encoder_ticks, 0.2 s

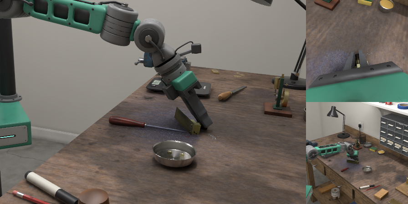R joints -43 26 34 46 -15 39 -27, 546 550 24, 27 52 -81, 96 -18 21, 16. Torso joints 422. Camera 1207 6 338, -82 48 -31, 49 87 6
1558,2342,2433,2568,1882,2495,1740,16,422

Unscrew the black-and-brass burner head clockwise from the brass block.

1509,2275,2484,2619,2010,2419,1628,26,422
